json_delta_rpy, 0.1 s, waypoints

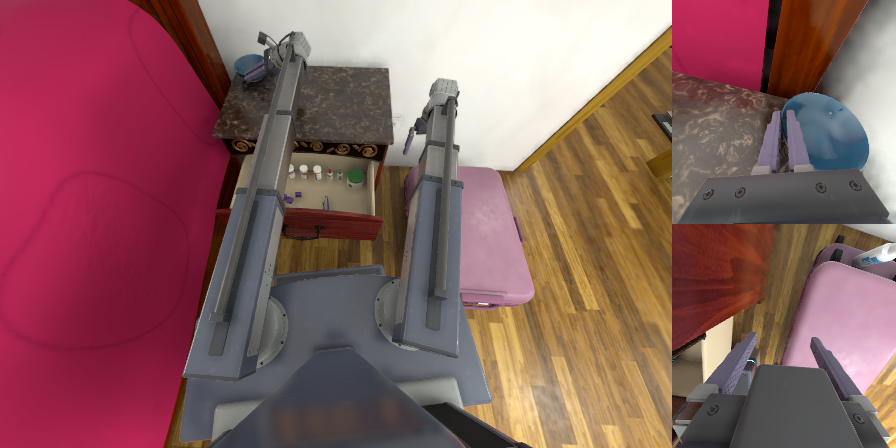R 620 -378 202, 0 0 -100, 0 -100 0, 80. L 932 234 330, 17 87 -46, 95 -2 32, 7. Camera 22 -7 880, 43 -4 -90, -10 -99 0

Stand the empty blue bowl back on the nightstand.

{"right": {"position": {"x": -0.4, "y": 0.2, "z": 0.3}, "rotation": {"roll": -0.1, "pitch": 0.0, "yaw": -0.1}}, "left": {"position": {"x": 0.5, "y": -0.2, "z": 0.5}, "rotation": {"roll": 0.0, "pitch": 0.3, "yaw": 0.0}, "grip": 0.53}}
